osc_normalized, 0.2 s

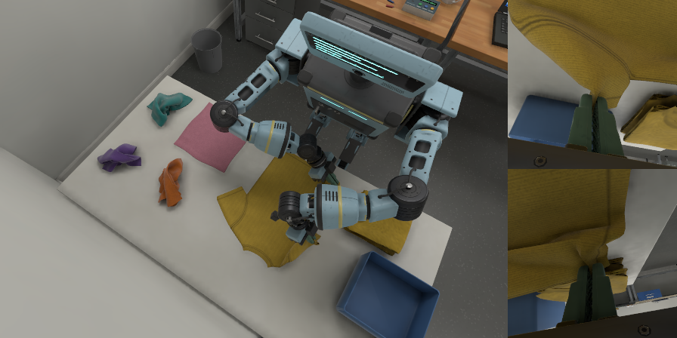R 308 105 856, 0 71 -70, -100 0 1, 3. L 563 125 912, 0 51 -86, -100 1 0, 4. Base. Camera 830 57 1898, -35 -22 -91, -53 84 1

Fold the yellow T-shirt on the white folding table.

[-0.002, 0.011, -0.001, -0.010, -0.001, 0.000, 1.00, -0.003, 0.023, 0.001, -0.012, -0.001, 0.016, 1.00, 0.000, 0.000, 0.000]
